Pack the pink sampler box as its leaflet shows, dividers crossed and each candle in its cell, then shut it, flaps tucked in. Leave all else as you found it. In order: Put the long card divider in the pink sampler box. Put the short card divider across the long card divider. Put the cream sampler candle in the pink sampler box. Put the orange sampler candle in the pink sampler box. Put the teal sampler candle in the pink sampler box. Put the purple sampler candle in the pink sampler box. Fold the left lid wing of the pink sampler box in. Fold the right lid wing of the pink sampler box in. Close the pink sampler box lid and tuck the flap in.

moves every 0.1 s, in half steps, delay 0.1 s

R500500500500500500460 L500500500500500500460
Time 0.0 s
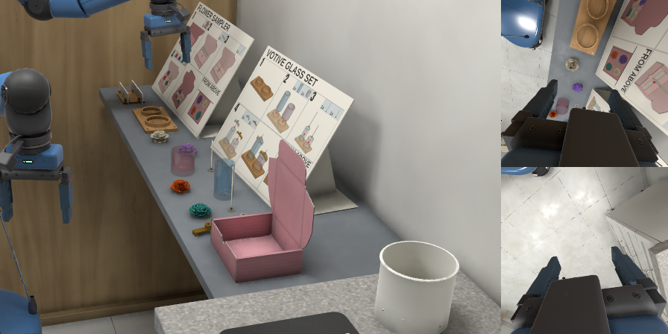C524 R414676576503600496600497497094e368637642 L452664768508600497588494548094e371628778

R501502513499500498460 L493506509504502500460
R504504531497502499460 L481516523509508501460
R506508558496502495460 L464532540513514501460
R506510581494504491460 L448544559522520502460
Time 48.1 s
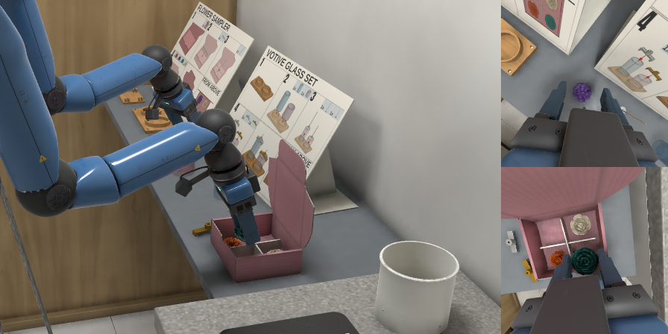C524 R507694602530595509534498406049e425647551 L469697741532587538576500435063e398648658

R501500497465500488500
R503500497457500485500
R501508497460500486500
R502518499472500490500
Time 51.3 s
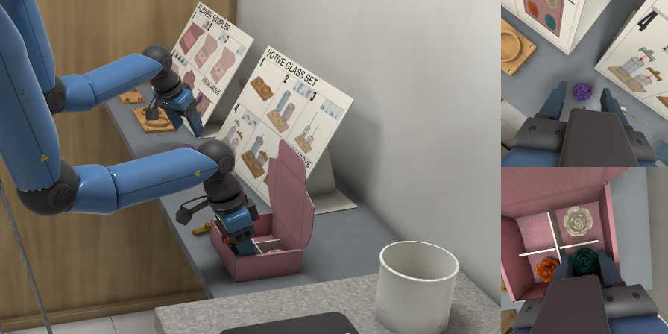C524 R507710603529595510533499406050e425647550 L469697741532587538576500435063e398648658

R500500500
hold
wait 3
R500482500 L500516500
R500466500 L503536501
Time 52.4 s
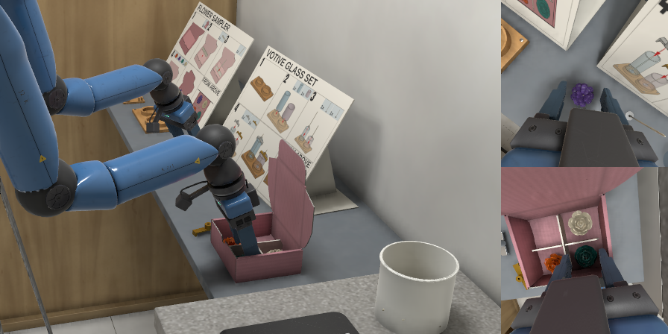C524 R507700603529595511535500406052e425647550 L469707742532587538576500435063e398647659

R505442448480452497500 L499514498
R527454442471436497470
R558464445468430500500
R584468452469430504500
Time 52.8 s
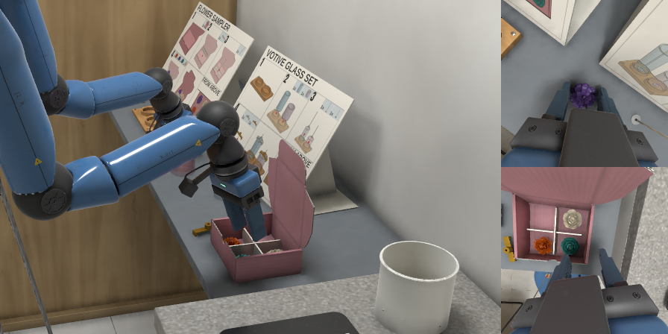C524 R508687592528596507564486425052e425647548 L469711742532587538576500435047e399647660

R596466453472432511500
R594462456477432518500
R579454471487430522500
R559450487494428524500
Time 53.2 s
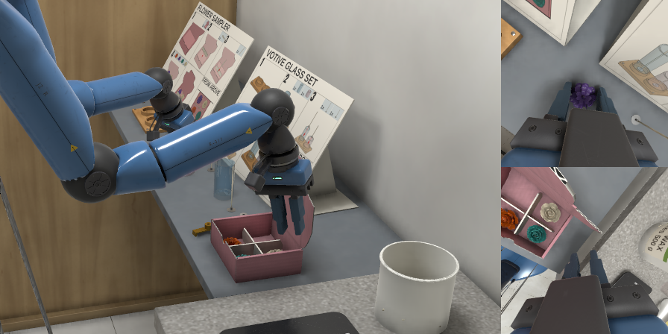C524 R531678581516599500596484478022e451636553 L469711742532587538576500435047e399647660

R535458512499434520500
R516470530502442516500
R504480533504458511500
R500488526504474505500
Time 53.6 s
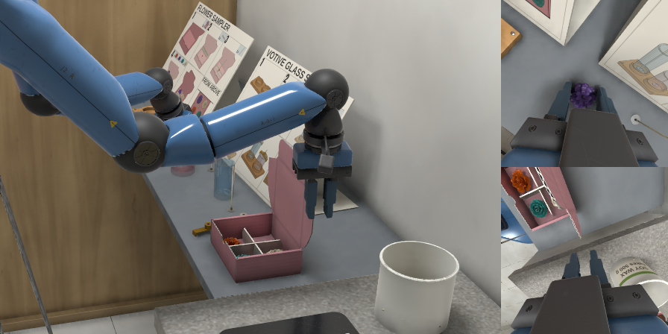C524 R538670585500600504597499526022e464626557 L469711741532587538576500435047e399647659

R499496513501488502500
R500500504500496500500
hold
R499500498
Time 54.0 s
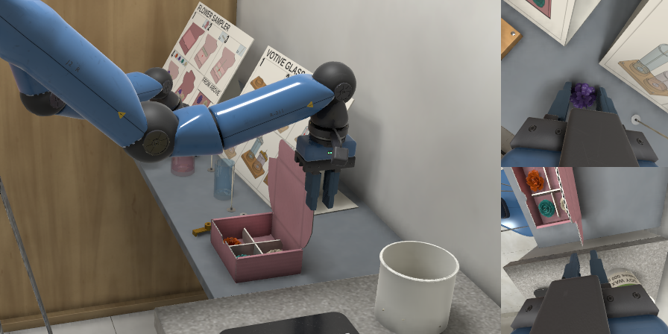C524 R538669587498600505594500534022e465625558 L469711742532587538576500435047e399647660

hold
hold
L500500500500500500496
hold
hold
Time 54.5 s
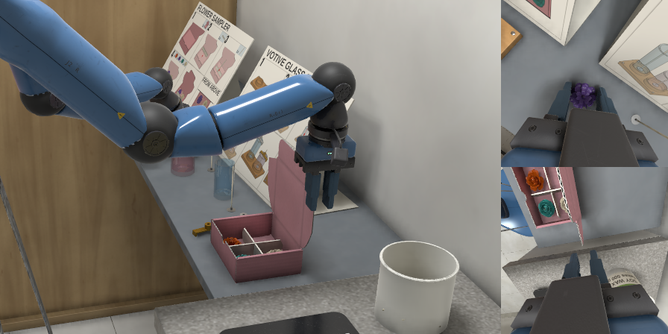C524 R538669587498600505594500534022e465625558 L469711742532587538576500435047e399647660

hold
hold
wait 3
L498478501
L499456498
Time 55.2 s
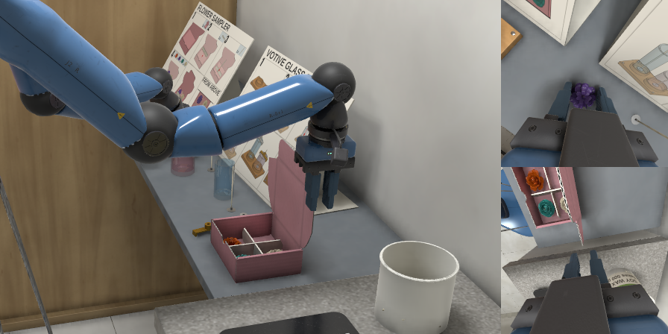C524 R538669587498600505594500534022e465625558 L469709742532587538576500435046e398647659

L502436488501502502500
L504424473502504506500
L511420442504508509500
L518424415504512509500
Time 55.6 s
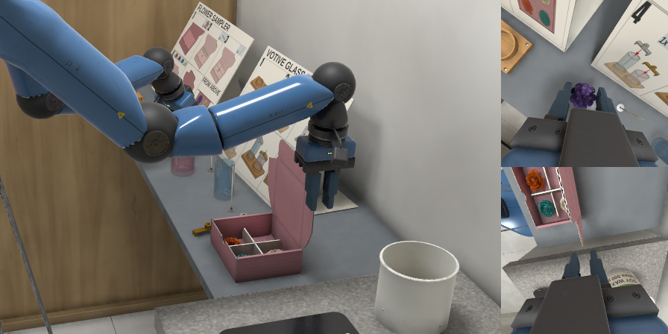C524 R537669587498600505594500534022e465625558 L471693735530587538574504433046e397648655

L524426404503512507500
L528426403504514505500
L528426403504516500500
L527430401502518499500
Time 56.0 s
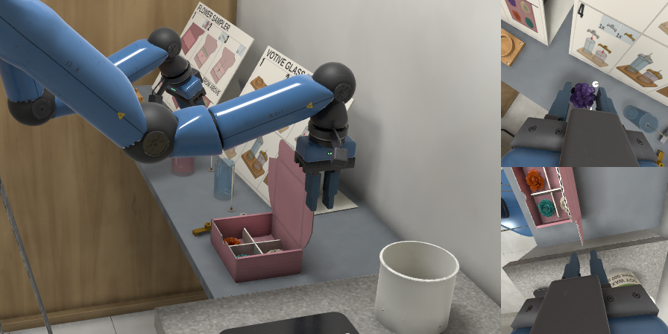C524 R538669587498600505594500534022e465625558 L476676713532587538566509426046e394649649

L524434398501518497500
L522436392500518496500
L518442388499520496500
L514450383497522497500
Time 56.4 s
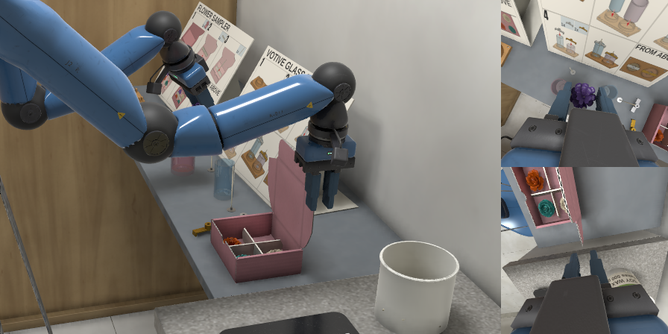C524 R538669587498600505594500534022e465625558 L481662690539586534555508417046e392650645

L512466377493522498500
L512486377490520502500
L518520383490516508500
L529550394489512515500
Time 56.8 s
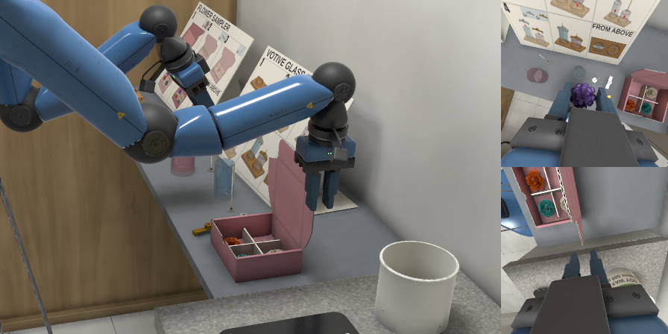C524 R537669587498600505594500534022e465625558 L484660663541588524543504410046e392650643

L544572411490508519500
L557584426493504516500
L565584431494504513500
L569578434495504509500
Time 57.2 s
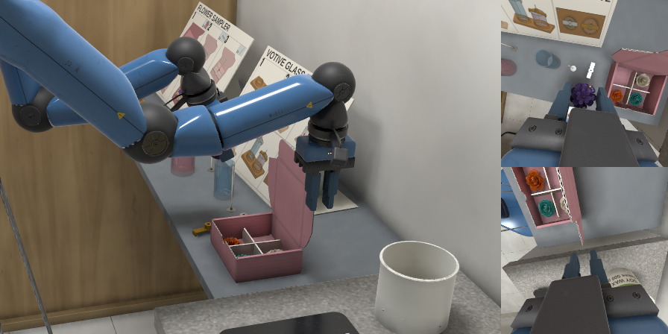C524 R538669587498600505594500534022e464625558 L496677646530594518539505408046e403648641

L569568434493504505500
L567558435494504502500
L561546437496506500500
L552536441495506498500
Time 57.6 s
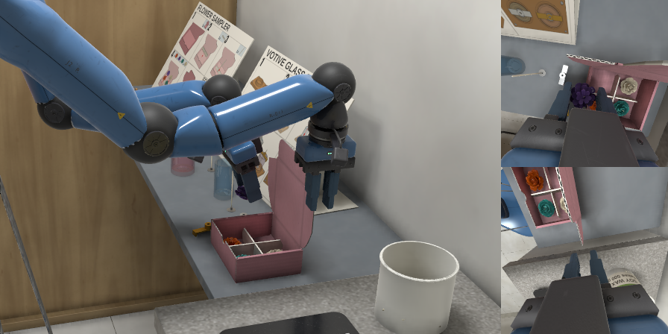C524 R538669587498600505594500534022e465625558 L509689634528595514536503407046e413645638

L538524455495504498500
L525514471
L511506485
L502502495
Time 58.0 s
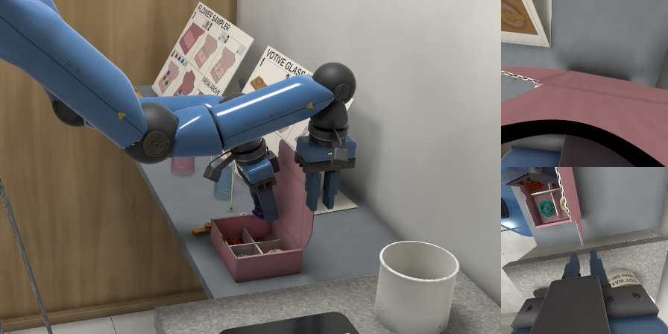C524 R538669587498600505594500534022e464625558 L517694625529595511534501406046e421642634

hold
L500498500498500501500
hold
hold
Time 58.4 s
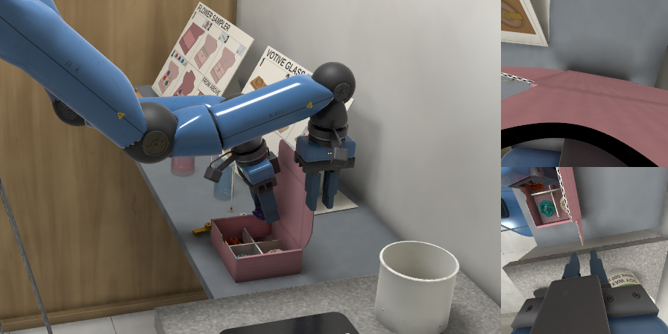C524 R538669587498600505594500534022e465625558 L517694625529595510534500406046e421642634

L502516506
L506530510
L505532507
L501528502
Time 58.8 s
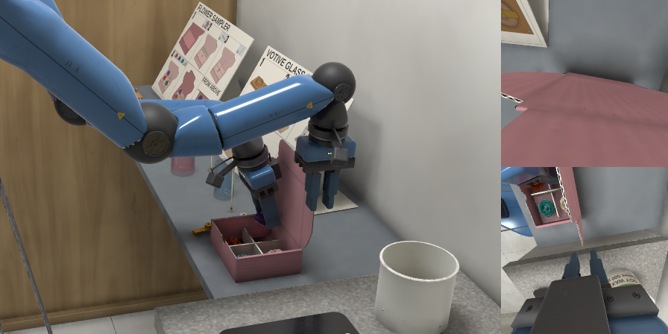C524 R538669587498600505594500534022e465625558 L518700626529595510534500406046e422641635

L498522501
L500516500
L500514496
L502512493
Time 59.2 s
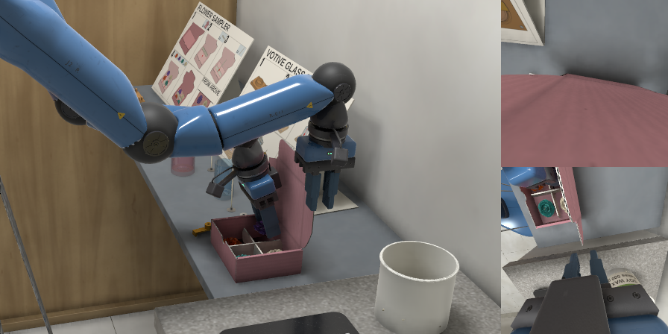C524 R538669587498600505594500534022e465625558 L518704626529595510534500406046e422641635

L500516494
L501522497
L500522500
L500518500500500500510
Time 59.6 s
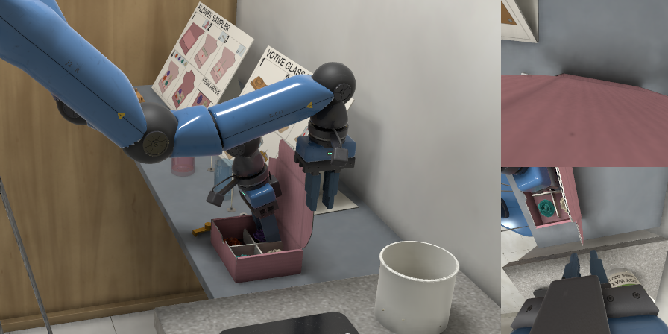C524 R538669587498600505594500534022e465625558 L518708625529595510534500406046e423641634

L500512500500500500503
L500502500
hold
hold
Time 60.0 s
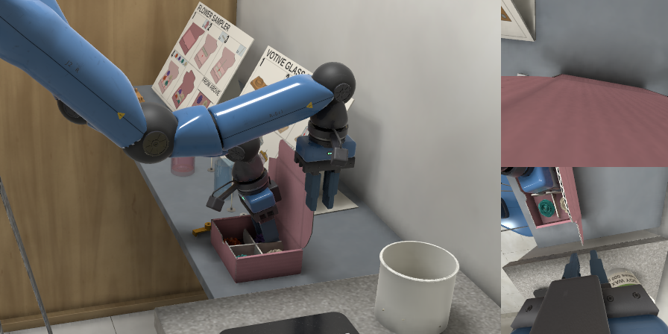C524 R538669587498600505594500534022e465625558 L518710625529595510534500406049e424641634

hold
hold
hold
L500484500
L499466498
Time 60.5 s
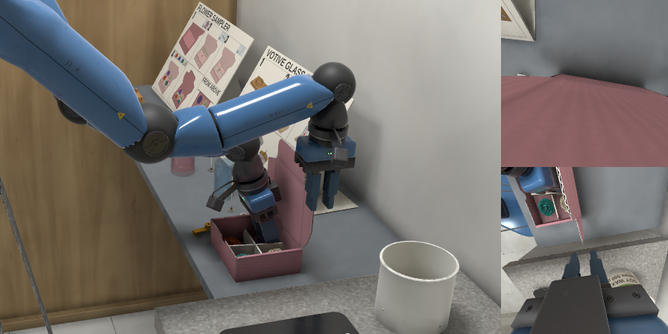C524 R538669587498600505594500534022e465625558 L518709626529595510534500406049e423641634

L499452498
L498444501502500499500
L495440509503502497500
L488440518503504497500
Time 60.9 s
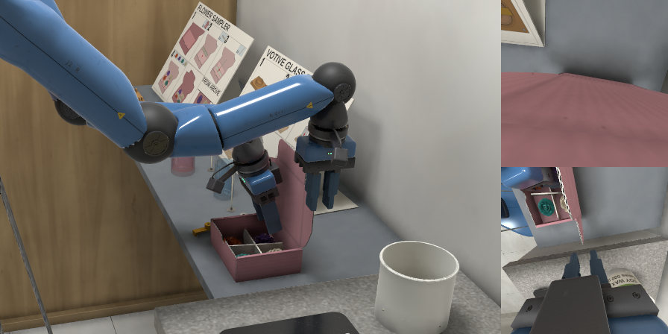C524 R538669587498600505594500534022e465625558 L518697626530595511533500406049e421642635

L481446527505506496500
L475454534506506493473
L466458539508508493500
L456456541509512496500
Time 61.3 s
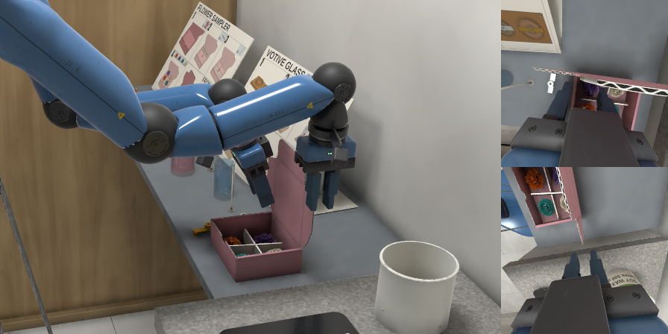C524 R538669587498600505594500534022e465625558 L512685633535593513528503404039e413645637

L439454546509518501500
L426456553510526504500
L427466559512544515500
L442474566513558523500
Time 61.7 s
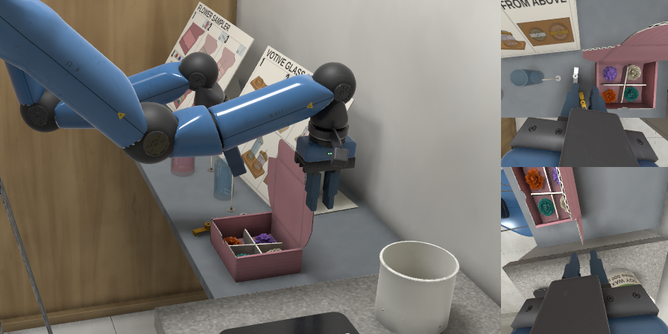C524 R537669587498600505594500534022e465625558 L497676644534593512506511401022e402648641

L492476576514564525500
L541474583515566522500
L570466578516566518500
L578464562513568516500
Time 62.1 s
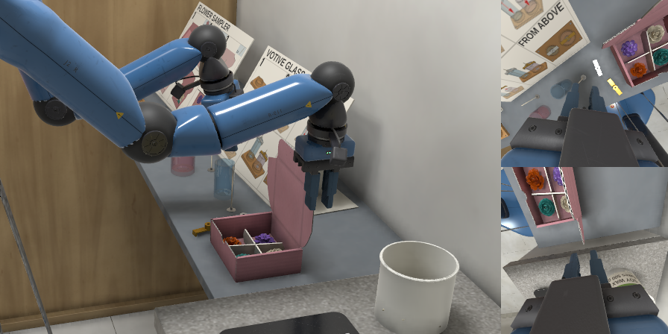C524 R537669587498600505594500534022e464625558 L502670662524597508455519413022e415645646

L570472524509572518500
L554484483504572520500
L531500447498564522500
L511512431494552522500
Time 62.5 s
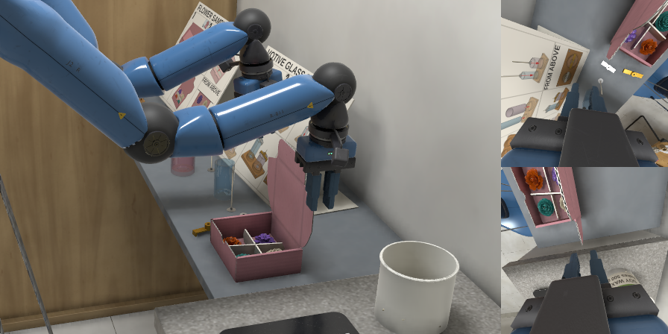C524 R538669587498600505594500534022e465625558 L514667660511599501415510449022e433635649

L502514441493536516500
L500510461495522509500
L499506481497510503500
hold
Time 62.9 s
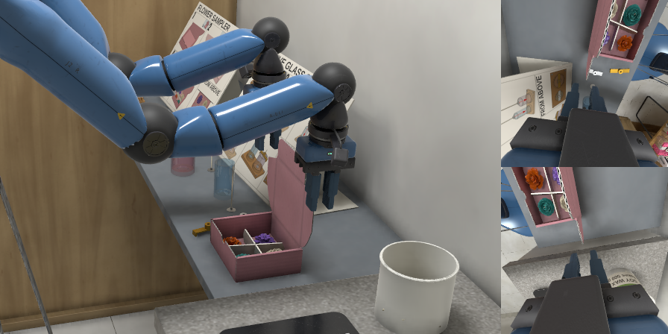C524 R538669587498600505594500534022e464625558 L515669651502600496406500466022e437633647

hold
hold
R496504512 L503506490499500503500
R494510524499500503500 L507512480
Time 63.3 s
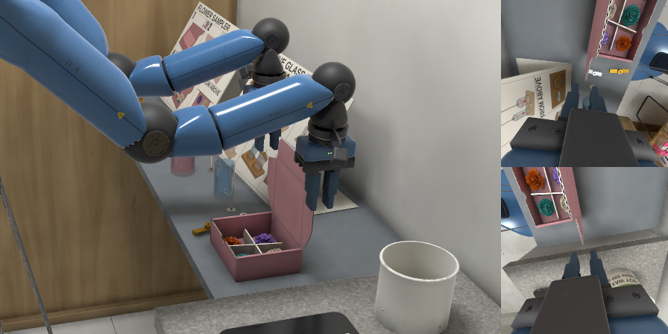C524 R537669588498600505594500534022e465625558 L515669651502600495406500466022e437633647

R493516531 L510516477
R491518532 L510520477500498500500
R491516525 L507516480
R492512518 L503510486
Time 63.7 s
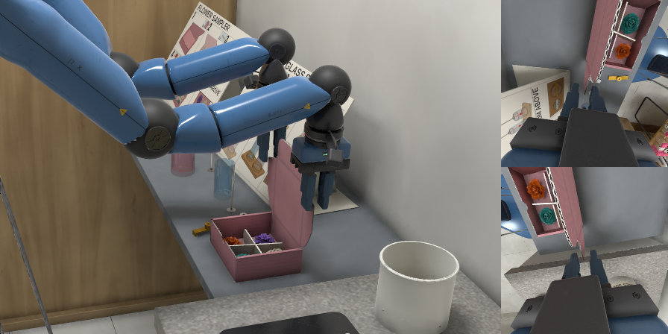C524 R535674595497600504594501534022e464625561 L517674645501600495406499465022e438632644

R495506509 L502504493500500500500
hold
hold
R500498500500500500478 L500500500500500500478
hold
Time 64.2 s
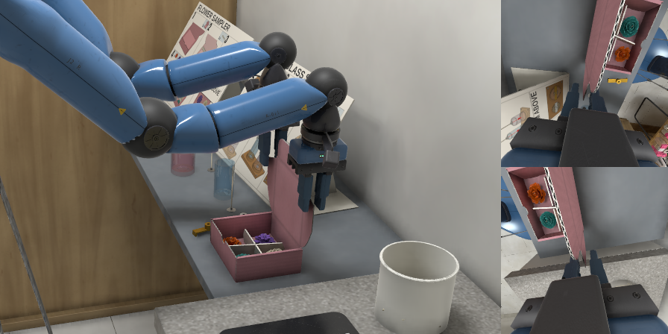C524 R535675596497600504594501534022e464625562 L517675644501600495406499465022e439632644

hold
hold
R500500500
hold
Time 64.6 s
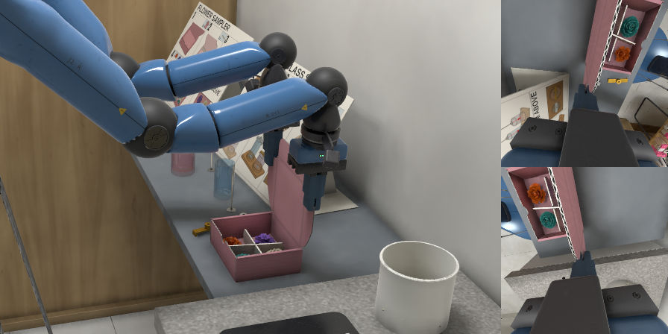C524 R535674596497600504594501534001e464625562 L517675644501600495406499465001e439632644

hold
hold
R496500500500512500500 L497498499500488500500
R493500498500528500500 L492498497500472500500
R488500498502538499500 L489498494499462498500
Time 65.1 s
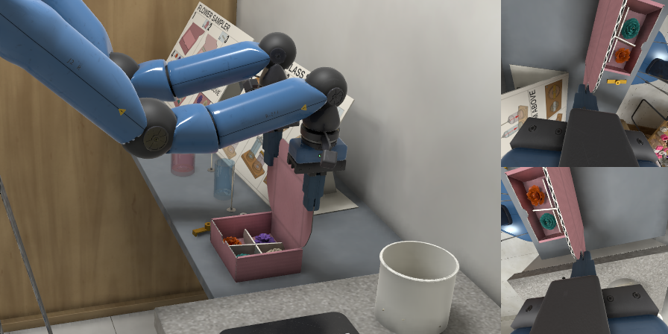C524 R535674596497600505596501528001e463625561 L517675644501600495409499459001e438632644

R484500498501544497500 L488498492499456498500
R484500498501546497500 L487500490499454498500
R485500500501548497500 L487500490501452497500
R484500502501548497500 L487500490500452496500
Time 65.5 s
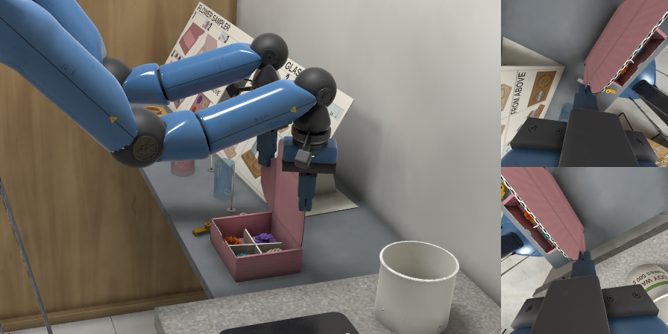C524 R532674595501600505600499494001e459629560 L514675642504600497428500431001e435634643

R484500502503546497500 L489500489499454496500
R482502503505546496500 L489500487500454494500
R482502503506548493500 L488500485501452491500
R479504502507546491500 L485502484500454489500
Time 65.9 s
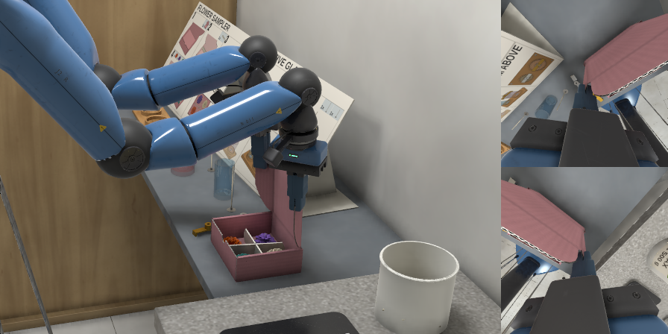C524 R527675596508599507589496454001e452634558 L512675639510599500462504408001e429638641

R477504503509544490500 L483504483499456486500
R477506503510544487500 L484506482500456483500
R478508504512544487500 L485506484499456481500
R478508504515540488500 L485506484497460482500
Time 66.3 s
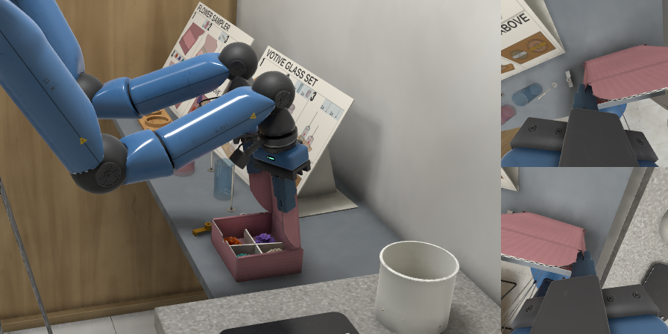C524 R523676596520597510567493426001e442640555 L508676636522597506496507400001e419643639

R480508504515536488500 L487506484497464482500
R482508503514532486500 L488508485497468482500
R484510502514528486500 L489508487496472480500
R484510502516526485500 L489510487498474479500
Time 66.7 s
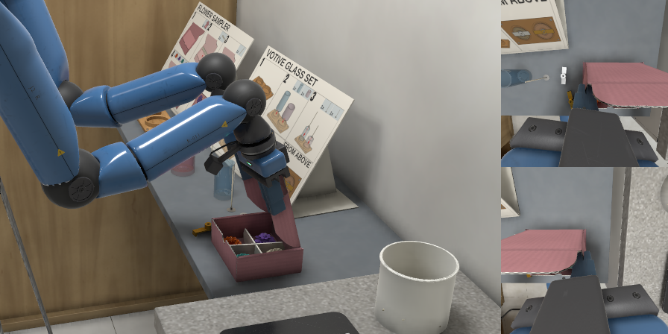C524 R519678597532594513548496412001e435644552 L506678633532594511520505402001e412646638

R481512501515522483500 L487510488497478477500
R480516499515516479500 L483514490500484474500
R480520497516512474500 L483518490504488473500
R481522495515506473500 L482520492508494471500
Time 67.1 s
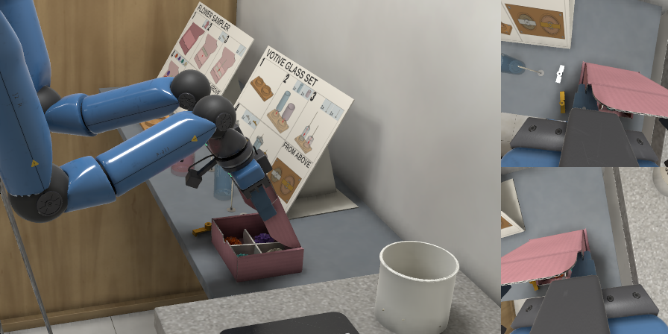C524 R515681597550585518532501405001e419649545 L502681630550585519537499407001e397649638

R483524494512502470500 L482522492510498470500
R483524494511500468500 L483524494509500468500
R484526493512500470500 L485524495510500470500
R487528494510500470500 L485524495512500470500
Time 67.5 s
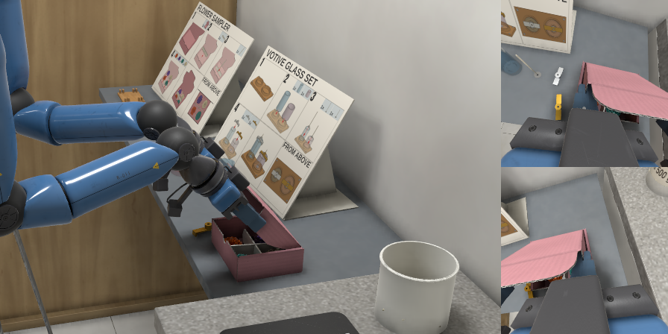C524 R511686595568569525532503405001e405650536 L499686629568569525537498407001e384650642

R487528494509500468500 L488526496512500470500
R489528494509500468500 L488528498512500470500
R491528495507498469500 L488528498512502471500
R493522494500494474500 L491520499514506481500
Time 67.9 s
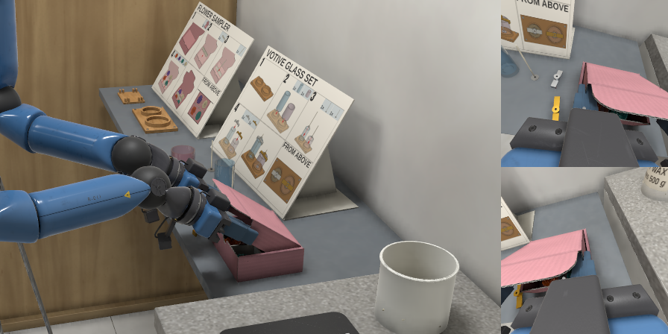C524 R508692594582549530533502406001e397650530 L496692628582549530536498407001e377650645

R496514495494492481500 L494514502515508490500
R499508498 L496506501509504496500
hold
hold
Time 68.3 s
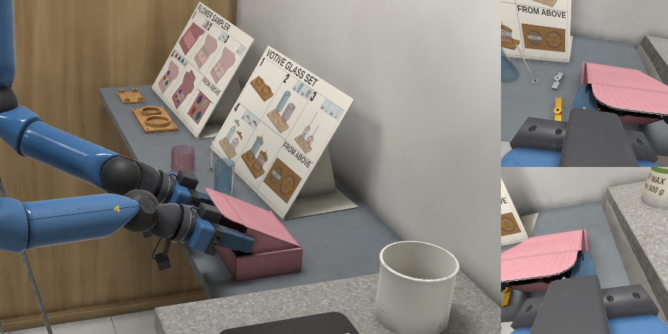C524 R508694594585542532536497407001e396650529 L495694628585542531533504406001e376650645

L502500499500502500514
hold
L500500500500500500500
hold
hold
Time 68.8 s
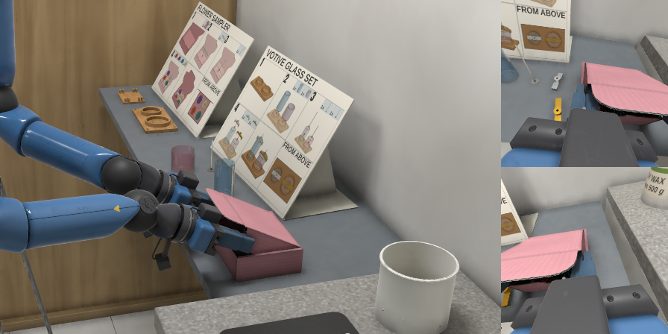C524 R508694594585542531536497407001e396650529 L495694628585542531532504405012e376650645

hold
L497498499
L483490496
L469482493500500500485
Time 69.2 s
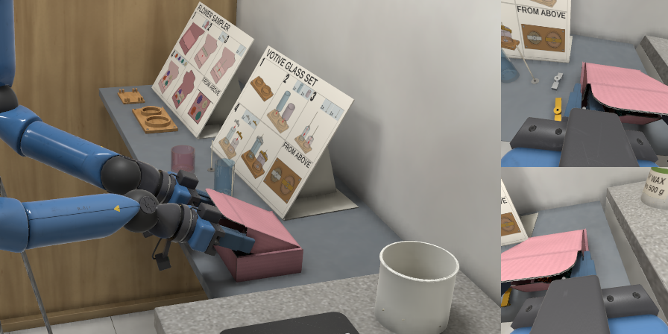C524 R508694594585542531536497407001e396650529 L494693628585542531532504405015e375650646

L463474510
R500500500500500500514 L462468534501498502500
L472460560500492511500
L490454577500486522500
